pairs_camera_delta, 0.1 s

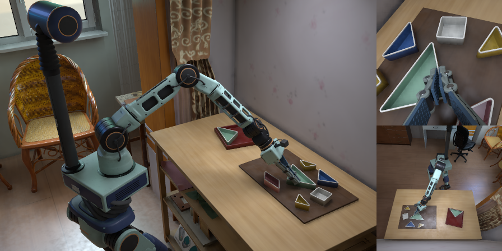R 444 223 1586, 64 76 10, -41 45 -80, 2. Base. Camera 1009, -5 -88 -47

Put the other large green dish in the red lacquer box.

position x=-2 y=-22 z=-9 rotation rx=+0.0 ry=-0.2 rz=-0.1 grip=-2 | base forward=+0 left=+0 turn_left=+0.0
